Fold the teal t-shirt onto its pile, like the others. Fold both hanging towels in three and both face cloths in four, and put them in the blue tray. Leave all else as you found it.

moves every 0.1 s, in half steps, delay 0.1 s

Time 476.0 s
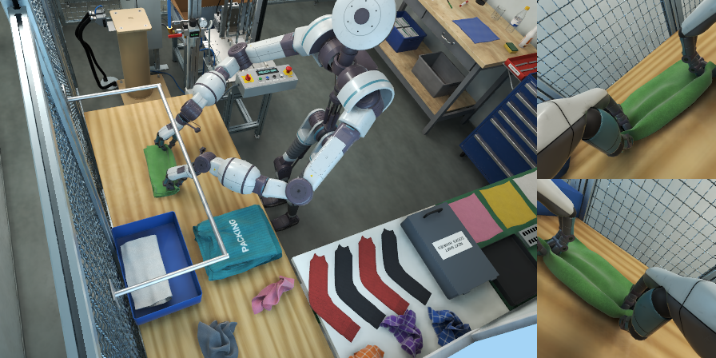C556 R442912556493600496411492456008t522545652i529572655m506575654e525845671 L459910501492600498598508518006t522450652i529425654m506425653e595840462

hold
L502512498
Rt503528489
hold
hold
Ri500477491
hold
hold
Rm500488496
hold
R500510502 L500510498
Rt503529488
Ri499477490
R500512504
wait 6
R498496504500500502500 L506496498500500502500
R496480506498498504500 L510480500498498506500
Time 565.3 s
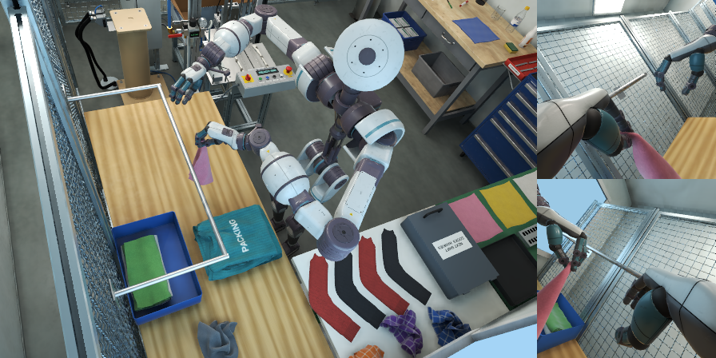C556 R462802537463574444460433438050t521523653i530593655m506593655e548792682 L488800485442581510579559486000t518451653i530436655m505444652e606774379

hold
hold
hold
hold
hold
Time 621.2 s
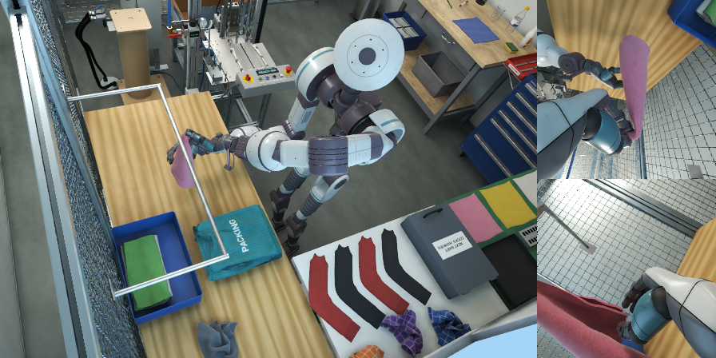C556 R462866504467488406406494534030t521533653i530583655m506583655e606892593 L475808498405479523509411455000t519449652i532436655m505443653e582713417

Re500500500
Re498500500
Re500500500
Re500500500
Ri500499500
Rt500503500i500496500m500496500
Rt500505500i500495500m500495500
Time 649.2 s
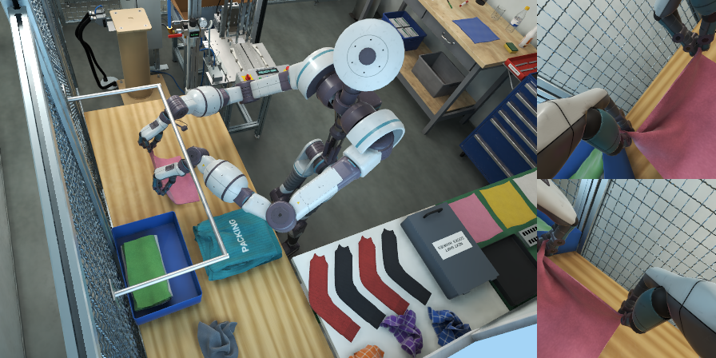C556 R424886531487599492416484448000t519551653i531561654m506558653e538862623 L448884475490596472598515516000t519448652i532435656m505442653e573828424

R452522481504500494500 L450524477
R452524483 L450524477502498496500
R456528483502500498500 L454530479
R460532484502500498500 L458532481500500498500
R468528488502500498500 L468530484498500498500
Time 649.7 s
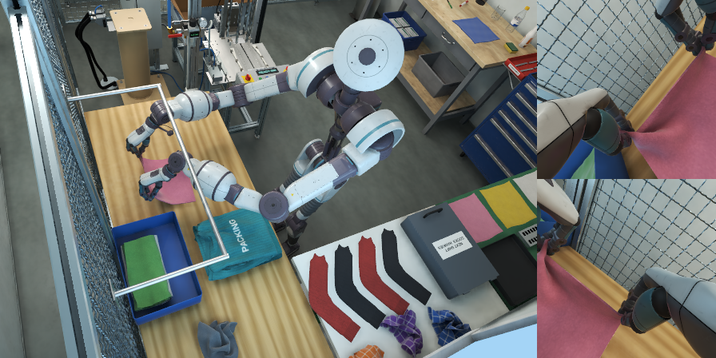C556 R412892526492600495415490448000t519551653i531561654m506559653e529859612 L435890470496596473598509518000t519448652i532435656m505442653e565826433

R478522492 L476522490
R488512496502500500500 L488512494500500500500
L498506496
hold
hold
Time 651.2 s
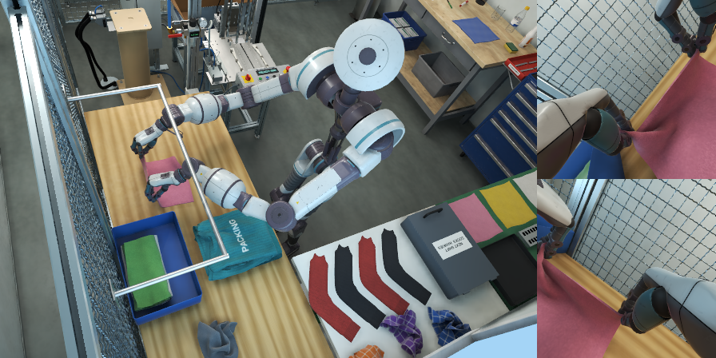C556 R417894528472594483420467451000t519550653i531560654m506558653e541866618 L440892471473591469594532512000t519448652i532435656m505442653e574833427

R548498519488498520500 L552500519494506522500e546528469
R548498521488500520500 L550498521496506522500e546528475
R548500521488500520500 L550500521496506522500e548530479
R548504521488500520500 L552504521496506522500e546532483
R546508521490500516500 L550508521496506516500
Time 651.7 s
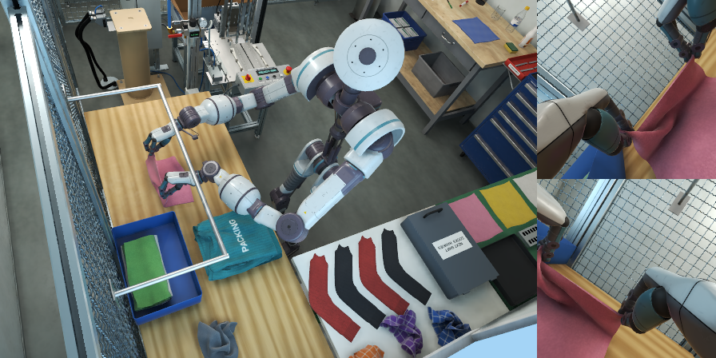C556 R428893533456585473428448455000t519550653i531560654m506558653e559873627 L452891476453582468586551504000t519448652i532435656m505442653e586841419

R546512519492500512500 L548512519496504512500
R542516517494500510500 L544516519498502512500
R542524519494500510500 L546524517498502510500e534526496
R540528516494500508500 L544526517498502508500e530522496
R540526516496500506500 L542526517498502508500e528522500
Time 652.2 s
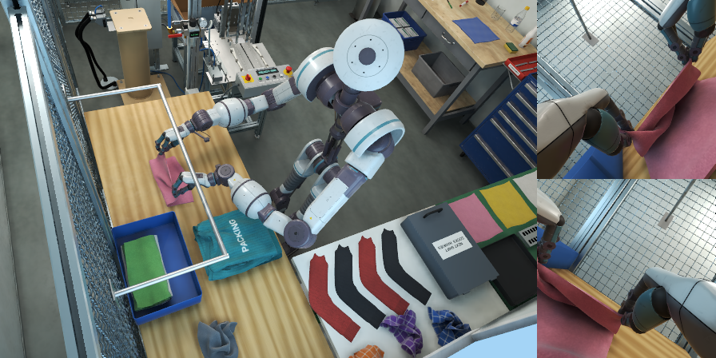C556 R440897537447578467434438459000t519550653i531560654m506558653e576877632 L464895481443576467580560500000t519448652i532435656m505442653e597848417

R538528516498500504500 L540530516
R536528514 L538528514
R528524510 L530524512
R520520508 L520518508
L510510504
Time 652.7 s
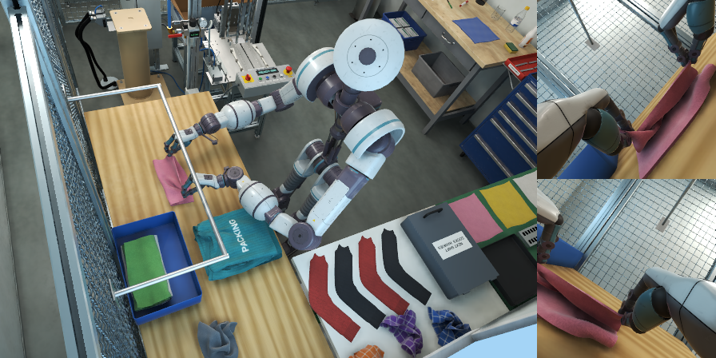C556 R449903541445576466435435460000t519550653i531560654m506558653e588878634 L473901484441574467578562500000t519448652i532435656m505442653e603854418

R502506502
hold
hold
R496488498502500496500 L496490498500500496500
R492474496504500492500 L490476496502498492500e484480492
R482460492506500488500 L480460492502496488500e472470490
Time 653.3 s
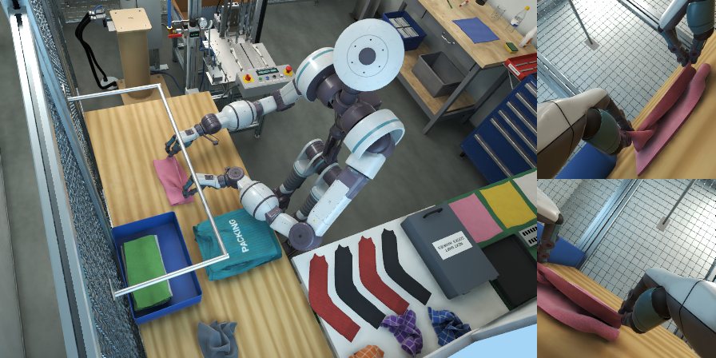C556 R449903541446577467435436459000t519550653i531560654m506558653e589878635 L474902485442574467579561500000t519448652i532435656m505442653e604855418

R474458490510500484500 L474456492504496482500e466466492
R466456488510500482500 L466454488504494480500e460464494
R462456484510500482500 L458454483504494480500
R458464481510500482500 L456464483504496480500
R454468481510500484500 L452468481504496484500
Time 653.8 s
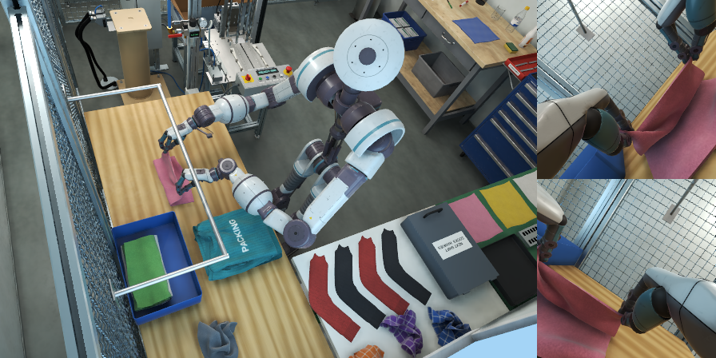C556 R442893538457586473427449455000t519550653i531560654m506559653e574875634 L467891482455583468587549505000t519448652i532435656m505442653e594846416

R450472481510500486500 L450472481504496486500e458464507
R450478481508500486500 L448476479502496486500
R448482479508500488500 L446480479502496486500
R446488479508500488500 L446490477504496486500
R446496479506500488500 L446498477504496488500e462474520
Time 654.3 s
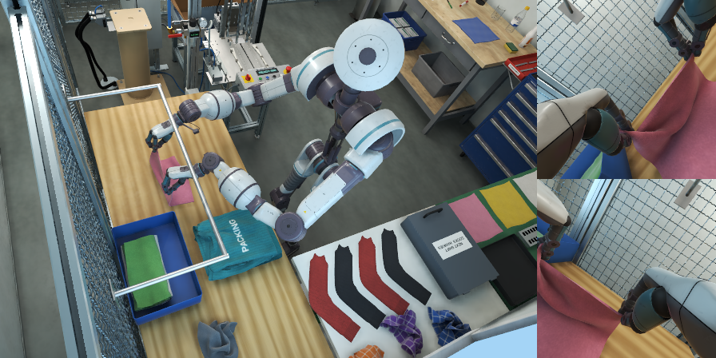C556 R430887533468593480421463452000t519551653i531560654m506559653e553869628 L455885477468590469593536509000t519448652i532435656m505442653e583837419

R446502479506500490500 L448504477502496488500e462474522
R448512479506500492500 L448512479502496490500e466480526
R452518479506500492500 L452518479502498492500
R462516484504500494500 L462518482500498494500
R474514490502500496500 L474514488500498496500
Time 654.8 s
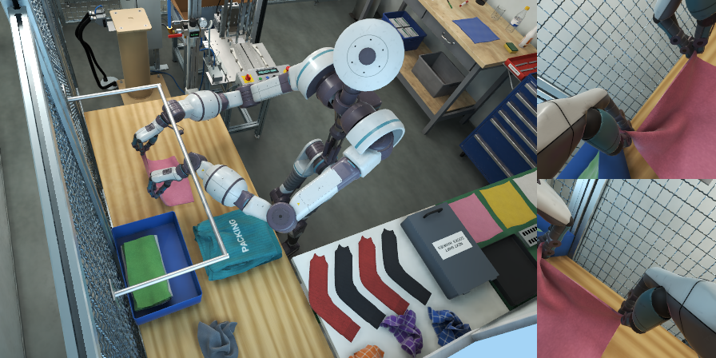C556 R417889528478596486418474450000t519551653i531560654m506559653e538864618 L441887472479593471596526513000t519448652i532435656m505442653e574832426

R488508498 L488508494
R496502500 L498502498500500500500
hold
hold
R500500500 L500502498
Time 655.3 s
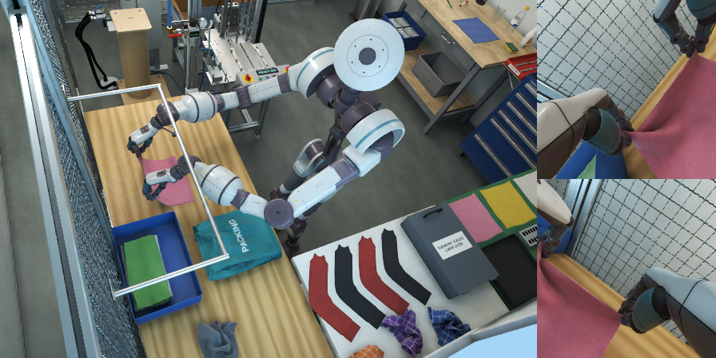C556 R413891527479597487417476449000t519551653i531560654m506559653e535863614 L438889471481594471596524514000t519448652i532435656m505442653e571831428

hold
R508498504498500504500 L508498502498502504500
R518494508496500510500 L518496506498504510500
R532494514492500516500 L534496510496504516500
R542492517488498520500 L542494513496506522500
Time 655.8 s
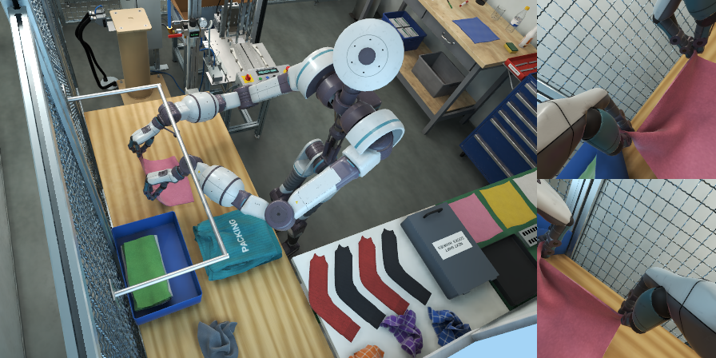C556 R414891527476596485418472450000t519551653i531560654m506559653e538865616 L439889471478593470596527512000t519448652i532435656m505442653e573832427

R546498519488498522500 L546498517494506524500e546528469
R544500519488500522500 L546504515494506524500e546528473
R542508519486500520500 L544508515494506522500e546530479
R542512517486500520500 L542512515496506520500e546534485
R542516519488500518500 L542516517496506520500e544534489
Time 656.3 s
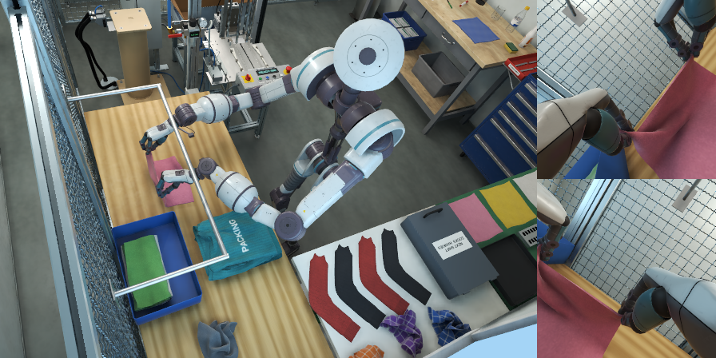C556 R425889531459588475425452453000t519550653i531560654m506559653e556872626 L450888475458585468588546506000t519448652i532435656m505442653e585840420

R540520518490500518500 L542522517496506520500e544534491
R538522516490500516500 L540522516496506518500e540532494
R538526514492500512500 L538524514496504514500e536530496
R534526514494500510500 L536528512498502512500e532526500
R530530512496500508500 L532530512498502510500
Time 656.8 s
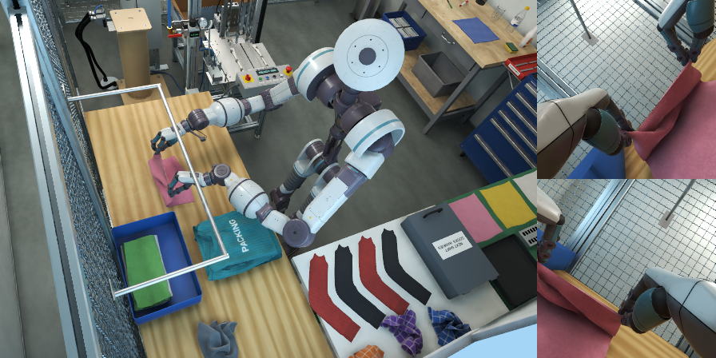C556 R435894535447578467434438458000t519550653i531560654m506559653e573877630 L460892479443576468580560500000t519448652i532435656m505442653e596848418

R524526510496500506500 L524526510498502506500
R516520508496500504500 L518520506498502504500
R508512504 L508512502
hold
hold
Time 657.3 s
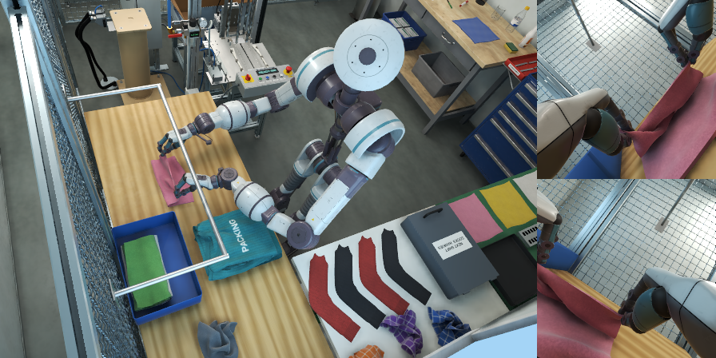C556 R441899538443575465437433461000t519550653i531560654m506559653e581878631 L465898481439572467576564498000t519448652i532435656m505442653e601853418

hold
hold
hold
R504502502 L504502502
R510508504 L510508502
R516512506502500500500 L516512504502498498500
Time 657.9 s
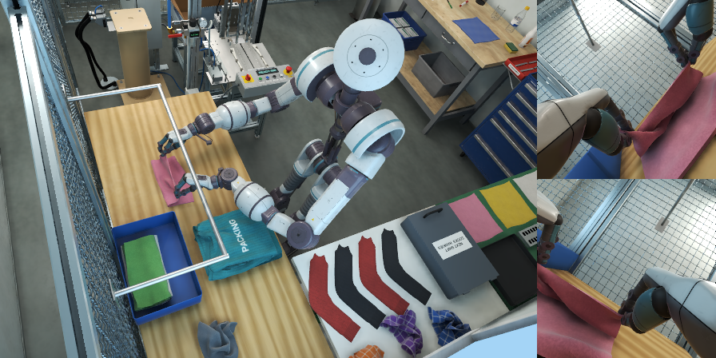C556 R441900538444575465437434460000t519550653i531560654m506559653e581878631 L466898481439572467577564498000t519448652i532435656m505442653e601853418

R520514508502500498500 L518514506
R522516510 L520514508500498498500
R522518510500500498500 L520516508500500496500
R524516510502500496500 L520516508e506504498
R522514508502500496500 L520516506502498496500e506504498
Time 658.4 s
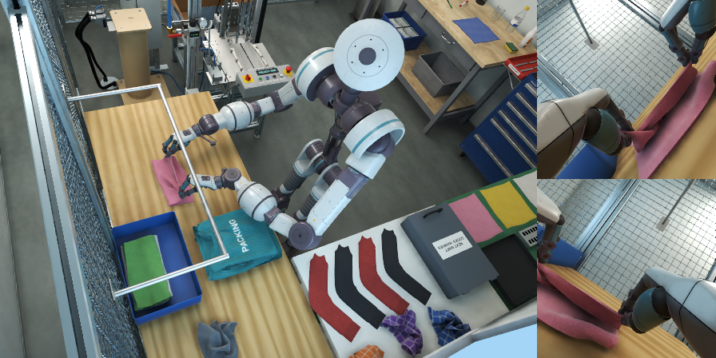C556 R447904540445576466436435460000t519550653i531560654m506559653e586879633 L471902483441574468578562499000t519448652i532435656m505442653e604856419

R522514508502500496500 L522516506502498496500e506506502
R524512508502500496500 L520514508502498494500
R524512510504500494500 L522514508500498494500
R522512510504500494500 L522514508500498494500
R518510508502500496500 L518512506500498494500
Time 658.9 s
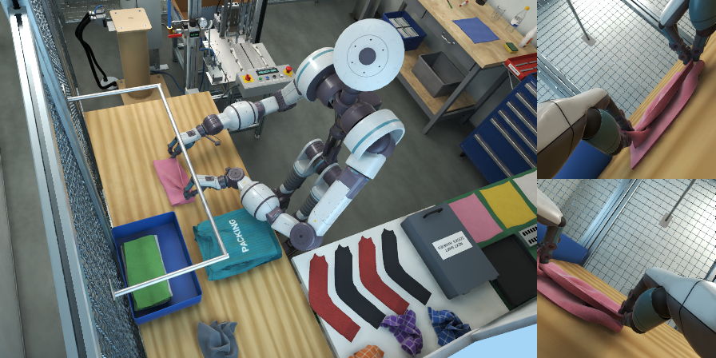C556 R453908543448579468433439458000t519551653i531560654m506559653e592878635 L477906485445577467581559501000t519448652i532435656m505442653e606857419

R514506506502500496500 L510508504
L506504502
L502502500
hold
hold
Rt506531486i497479490 L500500500502500498500t506472487i496526488
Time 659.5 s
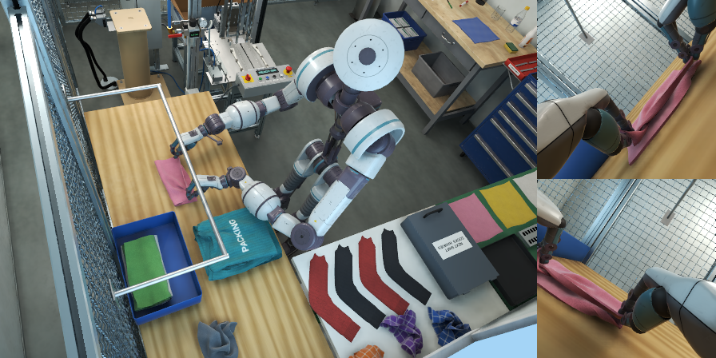C556 R455909544450581469431441458000t519551653i531560654m506559653e594878636 L479908486446578467582557502000t519448652i532435656m505442653e607858420

Rt505520491i498490495m500501498 Lt505482492i497516493m501500498
Rt503499498i500507500m500513502 L500500498500500500500t503503499i498497499m499485502
Rt503484500i500518501m500518502 Lt503517501i499484500m499475503
Rt503480501i499521500m500522503 Lt503521502i499482499m500483501
Rt502481502i498519499m500514501 Lt503519502i499483498m501488499
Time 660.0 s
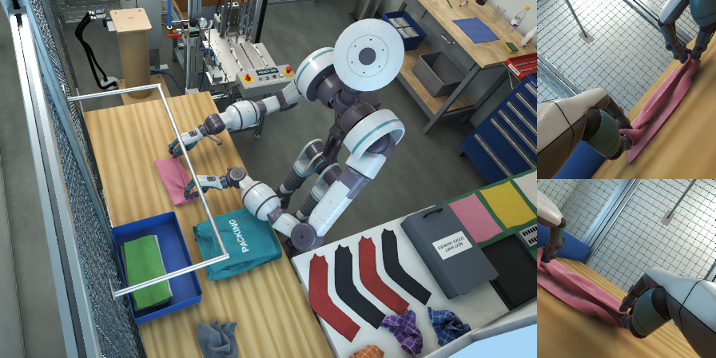C556 R455909544450581469431441458009t521543652i531572655m506573654e594878636 L479908486447578468582557502011t521457652i530426655m504424656e607858420

Rt500492501i499508500 Lt500507501i499493499m501495499
Rt500499500i500501500 L500500502i500499500
hold
hold
R500500500 Lt501502500i500501500
R502500500 L502500502
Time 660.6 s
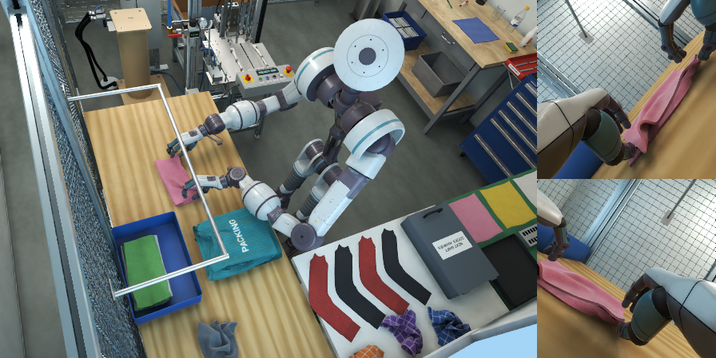C556 R456909544450581469431441457031t522532653i530584655m506583655e594878636 L479908486447578468582557502030t521467653i530416654m505417654e607858420

R506498502 L506498502
R508498504 L506498502
R506496502 L506498502t501502501
R504498500
hold
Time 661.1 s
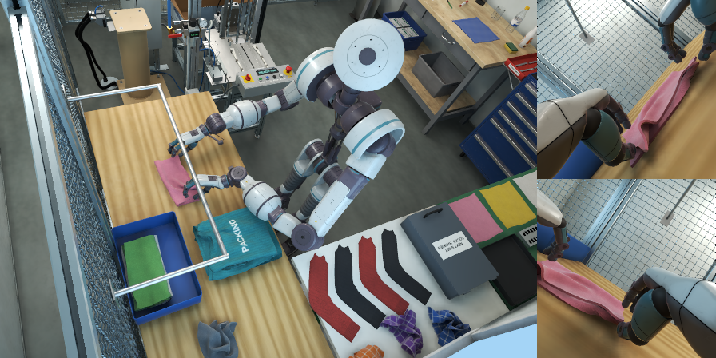C556 R457908544450581469431441458031t522532653i530584655m506584655e595878637 L480907487447578468582557502031t522468653i530417654m505417654e608858419

Lt500501500
hold
L502500500
R508500504 L506500502502500500500
R516498508500498498500 L514498504504500498500t499500500e502496494
R524492510502498494500 L524492506506498496500
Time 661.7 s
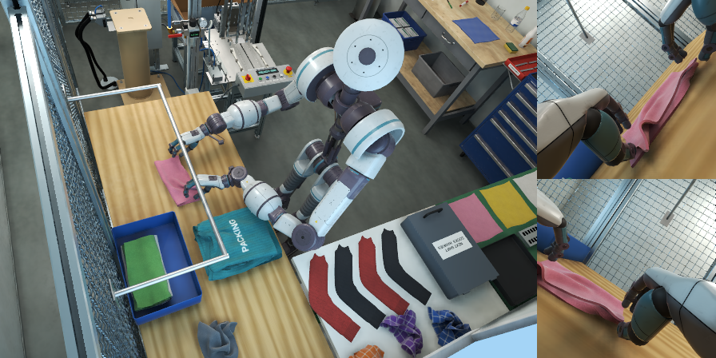C556 R458908545450581469431441457031t522532653i530584655m506584655e596877637 L481907487447579469582557503031t522468653i530417654m505417654e608859419

R526484510504498492500 L528484508508498494500
R520478506508496488500 L526478506510498490500
R510472502510492486500 L518468502512498486500t500499500
R502466498510490486500 L510462500514498486500
R500466498510490486500 L504462500512498488500e490480484
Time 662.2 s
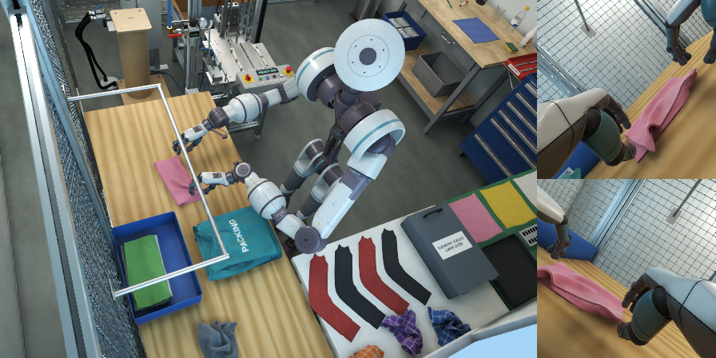C556 R463903546459587472428450451031t522532653i530583655m506584655e594873645 L487902489454585475587549509031t521468653i530417654m505417654e610857416

R500464498508490486500 L504460498510498490500e488478484
R500462498508492488500 L504458496508498490500e488480486
R500462498506492490500 L504460496508498490500e490484488
R500464496506492490500 L502460498508498492500e488484490
R498468496504494492500 L500466498506498494500
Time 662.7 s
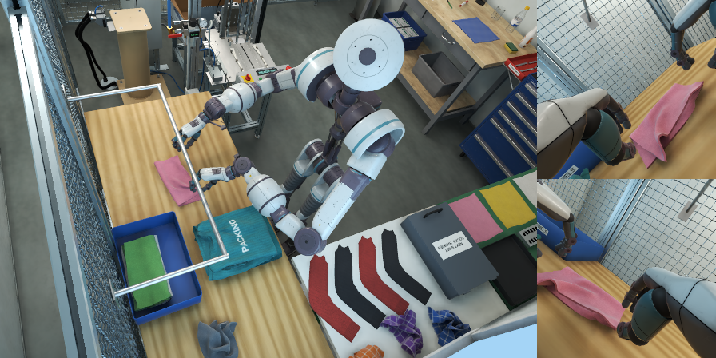C556 R464894546470592476428462442031t522532653i530583655m506584655e580863654 L489892488462591482590540514030t521467653i530417654m505417654e608852412

R498478498504496494500 L500476500504498496500
R500490500 L502490500502500496500
L500494500
hold
hold
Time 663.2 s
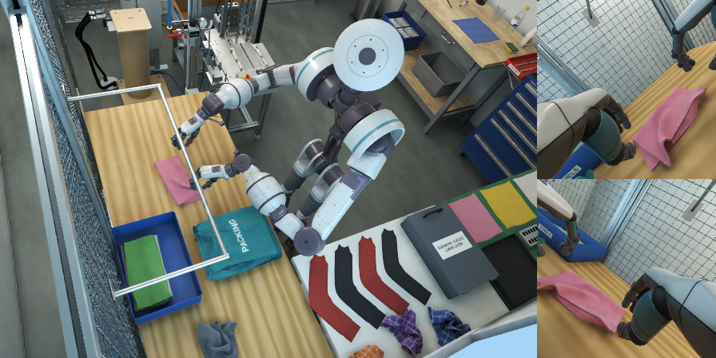C556 R463890546474594477428466440031t522532653i530583655m506584655e573858657 L489887488465593485592537516030t521467653i530417654m505417655e607850411

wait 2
R498498496502494498500t500497500i500503500m500504499 L504486490502498500500t500504500i500497500m500497500
R494494490504486498500t500493500i500507500m500507499 L508470476504496498500t500505500i500495500m500495500
R490488484504478496500t500490500i500510500m500510500e442452521 L515454456504494496500
R488488482506474496500e430440521 L521448442506492496500
R488488478506472494500 L523446434506492496500
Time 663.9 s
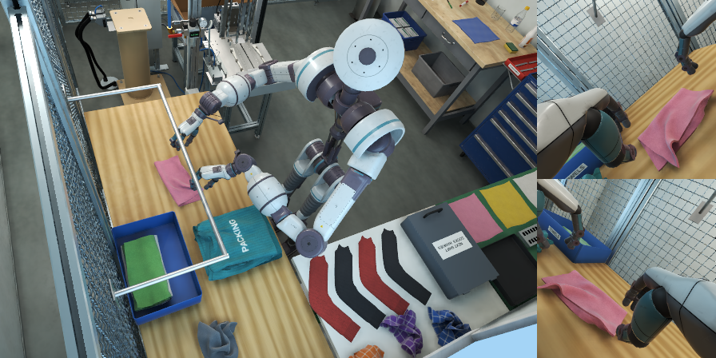C556 R463889544477595478433468433043t521526653i530590655m506590654e566853659 L491882484467593485592536519039t521471653i530413654m505412655e609848407

R490490478506472494500 L525450432506492494500e531464452
R490494478506472494500 L527454430508492494500e533462450
R490494476506472494500 L527456426508492494500e539462452
R490494476506472494500 L527464424506492494500e547464455
R492494474506472496500 L527468422506492496500e551464459
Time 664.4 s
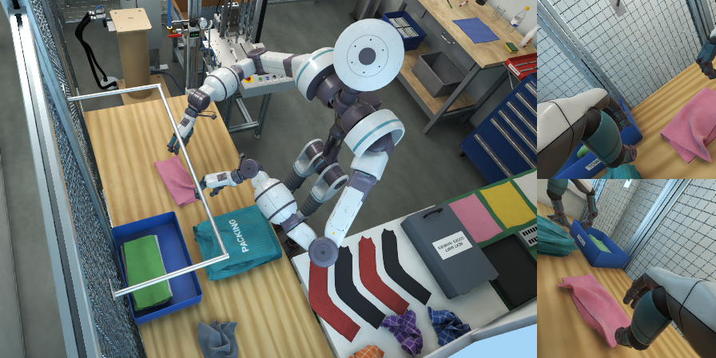C556 R460887538487597479452476416051t521522653i530594655m506594655e548839661 L498869466471595489591530527040t521472653i530412654m505412655e618839395

R494498474506472496500 L531476420504488496500e550470463
R494502472506470498500 L531478420502486496500e548474467
R494502472506470498500 L531480420502486496500e546474469
R494500470506472498500 L531482420502486496500e548470471
R496504470506474498500 L533486420500486496500e550472473
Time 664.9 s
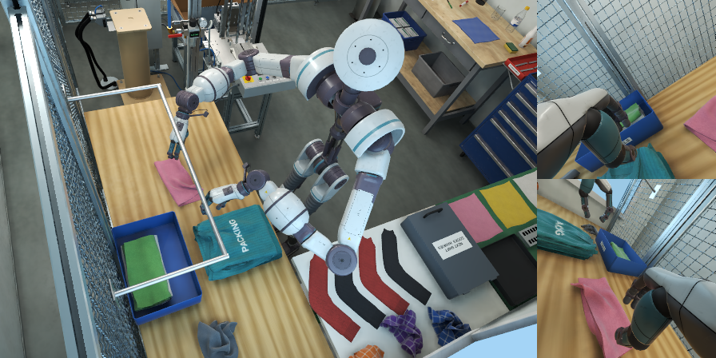C556 R459886531495598483475482405051t521522653i530594655m506594655e537838652 L506862445475596490589527538040t521472653i530412654m505412655e631830385

R496504470504474500500 L531484418500486498500e552470475
R496506472504474500500 L533490418502486496500e552470477
R496504472506474500500 L533488418502486496500e552470479
R498506472506474498500 L531490420500486498500e550470481
R498508474506474498500 L531494418500486498500
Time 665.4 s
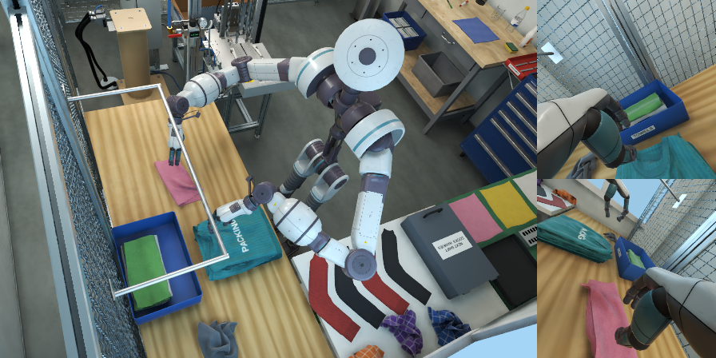C556 R458887523499599486499486401051t521522653i530594655m506594655e529841641 L515858423480597489584523549040t521472653i530412654m505412655e645823378

R498510474506474500500 L531494416502486496500
R498508476506472500500 L531496416502484496500
R500510476506476500500 L529498418500482498500
R500512478504480500500 L529502418500482498500e538476490
R500516480504480500500 L529504416502480498500e536474490
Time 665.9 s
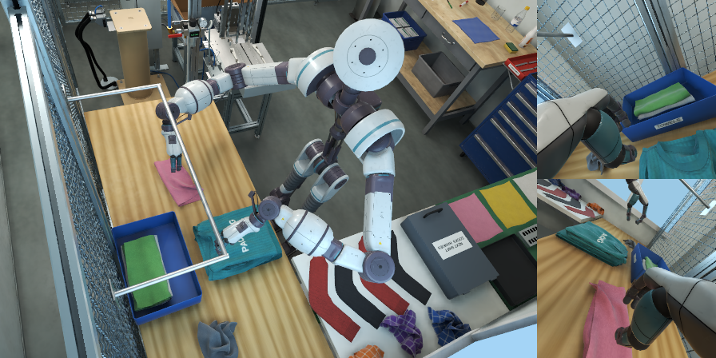C556 R458890517502600491523491403051t521522653i530594655m506594655e521843628 L523857402484598487577521561040t521472653i530412654m505412655e658816375

R500516480504480502500 L529504416502480498500e534478494
R502518478504480502500 L527506416500480498500e530484496
R502520480504480502500 L527510416500480498500e528486496
R502526482504480500500 L527516418500478498500e524490498
R500522484502480502500 L525514420500478500500e520492498
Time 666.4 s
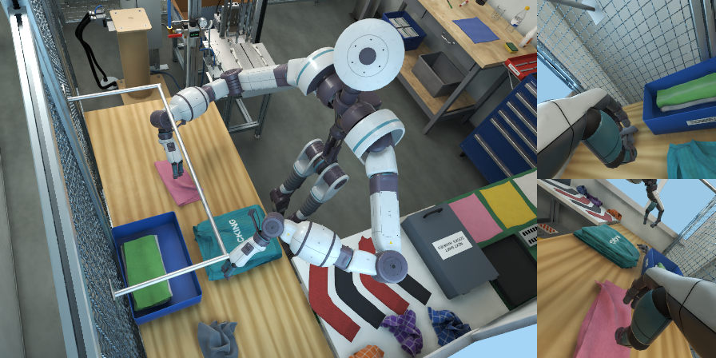C556 R459895511502600495541494409051t521522653i530594655m506594655e517844618 L531859379488598486565518574040t521472653i530412654m505412655e667811373

R500518488502482502500 L519512436500482500500
R502520494504488500500 L515516454500488498500
R500506494502494500500 L506504476500494500500
hold
hold
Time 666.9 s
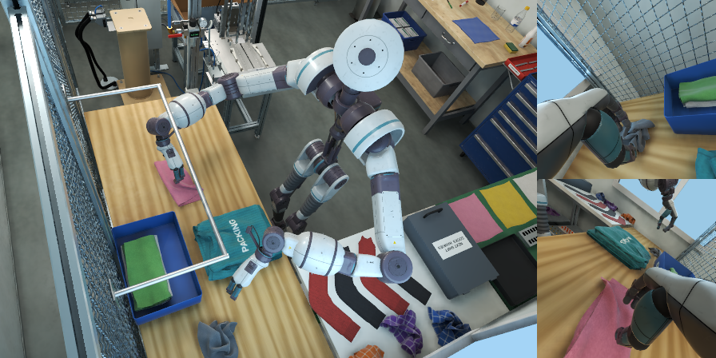C556 R459899508502600497553496415051t521522653i530594655m506594655e515845611 L536862364490598486554517582040t521472653i530412654m505412655e670809373

R500500502
R500504502
R508530506
R514552510
R512540508 L500500500
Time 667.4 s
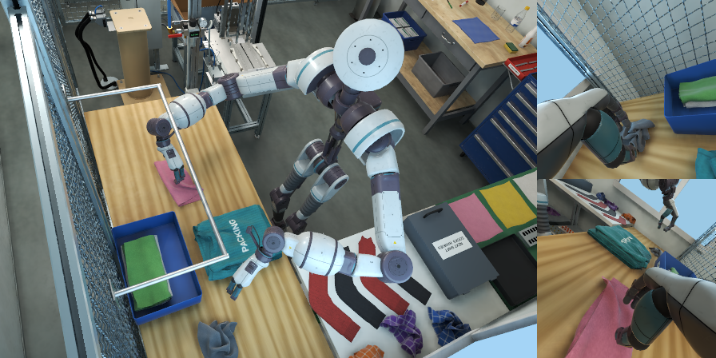C556 R459902509502600497553497415051t521522653i530594655m506594655e516845612 L536862364490598485554518582040t521472653i530412654m505412655e670810373

R504512502
hold
hold
hold
hold
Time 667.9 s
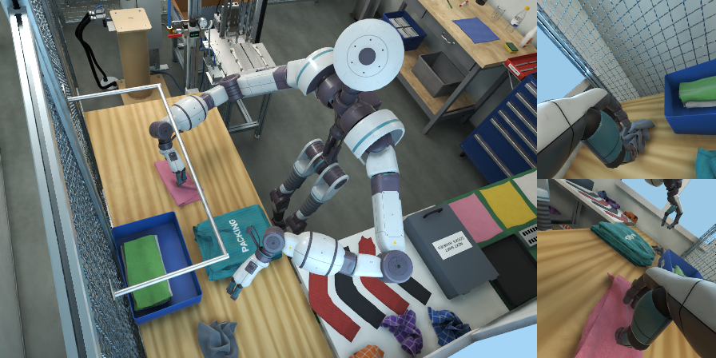C556 R461907510502600497553497415051t521522653i530594655m506594655e517847612 L536862365490598486554518582040t521472653i530412654m505412655e670810373

R500504500
R500514500
R500522500
R500524500
R500520498
